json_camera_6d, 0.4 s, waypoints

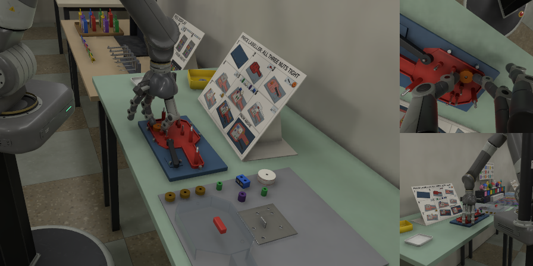R -129 -32 1108, -9 85 51, -77 -38 51, 27, tips 0 -26 175, 30 95 176, 0 24 178, -30 95 177. Base. Camera 1450, 9 -86 -51
{"arm": {"position": [-0.129, -0.032, 1.108], "rotation": [-0.629, 0.351, -0.694, -0.773, -0.383, 0.507], "gripper": 0.027, "thumb": [0.000, -0.026, 0.175], "index": [0.030, 0.095, 0.176], "middle": [0.000, 0.024, 0.178], "ring": [-0.030, 0.095, 0.177]}, "base": [0.000, 0.000, 0.000]}

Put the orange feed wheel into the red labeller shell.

{"arm": {"position": [-0.130, -0.032, 1.108], "rotation": [-0.629, 0.350, -0.694, -0.772, -0.384, 0.506], "gripper": 0.034, "thumb": [0.000, -0.030, 0.175], "index": [0.030, 0.095, 0.176], "middle": [0.000, 0.028, 0.178], "ring": [-0.030, 0.094, 0.177]}, "base": [0.000, 0.000, 0.000]}
